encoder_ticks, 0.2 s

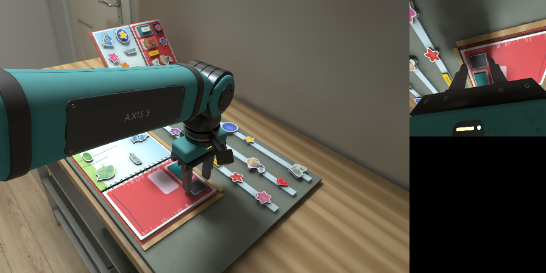R joints -7 4 101 1 74 -78, 690 83 52, 2 1 -100, -100 8 -2, 48. Camera 345 -199 492, 64 50 -59, 66 -74 9
1965,2092,3192,2055,2894,1158,48

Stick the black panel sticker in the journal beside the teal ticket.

1970,2084,3201,2083,2848,1145,8
